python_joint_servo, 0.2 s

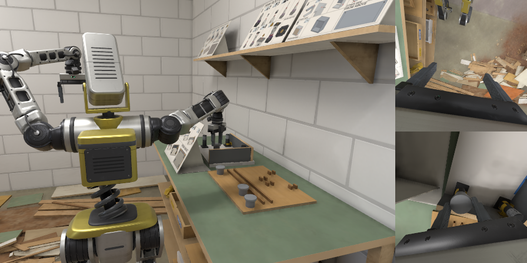R joints -46 121 16 61 -54 73 -45, 439 -575 969, 0 0 -100, 46 -89 1, 49. L joints 154 29 -122 89 -37 100 -132, 373 153 1246, 0 0 -100, 0 100 0, 110. Torso joints 400. Base. Camera -930 -49 1371, 93 -28 -22, -28 -96 1
right.servo_j([-0.804, 2.109, 0.287, 1.068, -0.945, 1.276, -0.782])
right.gripper.move(0.049)
left.servo_j([2.696, 0.511, -2.126, 1.545, -0.652, 1.739, -2.308])
left.gripper.move(0.110)
torso.move(0.400)
base.move(0.000, 0.000, 0.000)

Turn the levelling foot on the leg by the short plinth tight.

right.servo_j([-0.803, 2.110, 0.285, 1.068, -0.944, 1.276, -0.774])
right.gripper.move(0.044)
